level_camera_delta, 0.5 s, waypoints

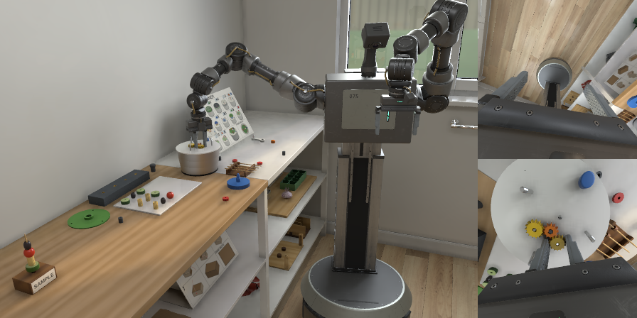R -200 615 1880, 0 100 0, 92 0 38, 31. L 516 443 1422, 0 100 0, -99 0 17, 110. Base. Camera 743, -1 34 94, 100 4 0

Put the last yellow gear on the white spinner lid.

R501501500500500500511 L500500500 B500500500
